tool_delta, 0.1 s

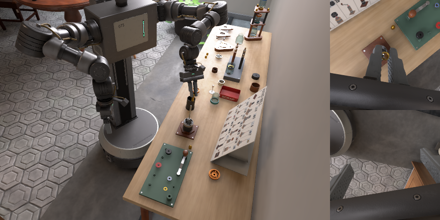R -230 802 726, 0 100 0, 10 0 -100, 110. L 170 765 889, 17 86 -47, -94 -1 -34, 11. Base. Camera 1764, 2 70 71, 100 -3 0

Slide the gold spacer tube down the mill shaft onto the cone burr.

R500500500 L497504510497500504498 B500500500
